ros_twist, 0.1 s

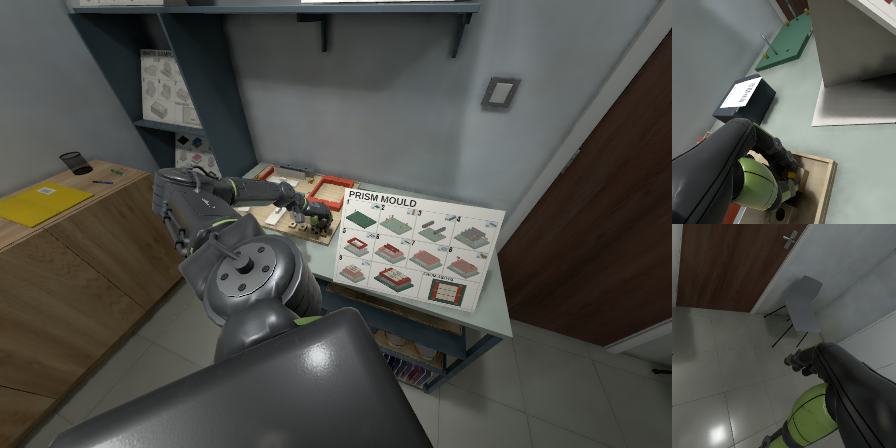R 329 -378 1211, 0 0 -100, 100 1 0, 96, tips 15 -12 123, 21 106 124, 4 106 125, -13 107 122, -28 104 102. L 256 648 840, 9 0 -100, -100 0 -9, 5, tips 15 -35 125, 24 -54 126, 7 -56 125, -10 -40 66, -21 -39 59. Base. Head 66 43. Camera 54 76 1433, 30 67 -68, 91 -41 0

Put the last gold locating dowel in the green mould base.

right_twist: {linear: {x: 0.000, y: 0.000, z: 0.000}, angular: {x: 0.00, y: 0.00, z: 0.00}}
right_gripper: {position: 0.096}
right_thumb: {thumb_x: 0.000, thumb_y: 0.000, thumb_z: 0.000}
right_index: {index_x: 0.000, index_y: 0.000, index_z: 0.000}
right_middle: {middle_x: 0.000, middle_y: 0.000, middle_z: 0.000}
right_ring: {ring_x: 0.000, ring_y: 0.000, ring_z: 0.000}
right_little: {little_x: 0.000, little_y: 0.000, little_z: 0.000}
left_twist: {linear: {x: 0.000, y: 0.000, z: 0.000}, angular: {x: 0.00, y: 0.00, z: 0.00}}
left_gripper: {position: 0.000}
left_thumb: {thumb_x: 0.009, thumb_y: -0.018, thumb_z: -0.006}
left_index: {index_x: -0.002, index_y: 0.019, index_z: -0.003}
left_middle: {middle_x: 0.000, middle_y: 0.016, middle_z: -0.006}
left_ring: {ring_x: 0.000, ring_y: 0.000, ring_z: 0.000}
left_little: {little_x: 0.009, little_y: 0.000, little_z: -0.012}
cmd_vel: {linear: {x: 0.000, y: 0.000}, angular: {z: 0.00}}
head: {pan: 0.00, tilt: 0.00}
